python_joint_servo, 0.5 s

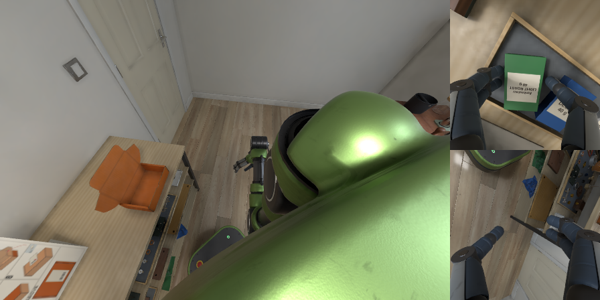R joints 44 -7 113 -5 -103 -115, 343 -383 804, 20 54 -82, 28 77 57, 68, tips 0 -43 146, 12 42 147, -12 41 146. L joints 80 30 66 -1 -56 167, 168 855 824, -16 6 -98, 35 94 0, 67, tips 0 42 145, 12 -41 147, -12 -44 146. Torso joints 609. Base. Camera 87 -45 1603, 44 -36 -82, -64 -77 0
right.servo_j([0.765, -0.131, 1.968, -0.080, -1.797, -2.008])
right.gripper.move(0.068)
right.move_thumb(0.000, -0.043, 0.146)
right.move_index(0.012, 0.042, 0.147)
right.move_middle(-0.012, 0.041, 0.146)
left.servo_j([1.394, 0.522, 1.160, -0.022, -0.970, 2.908])
left.gripper.move(0.067)
left.move_thumb(0.000, 0.042, 0.145)
left.move_index(0.012, -0.041, 0.147)
left.move_middle(-0.012, -0.044, 0.146)
torso.move(0.609)
base.move(0.000, 0.000, 0.000)

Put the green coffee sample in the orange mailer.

right.servo_j([0.764, -0.131, 1.970, -0.081, -1.798, -2.007])
left.servo_j([1.394, 0.518, 1.158, -0.023, -0.958, 2.909])
left.gripper.move(0.038)
left.move_thumb(0.000, 0.026, 0.144)
left.move_index(0.012, -0.027, 0.146)
left.move_middle(-0.012, -0.033, 0.146)
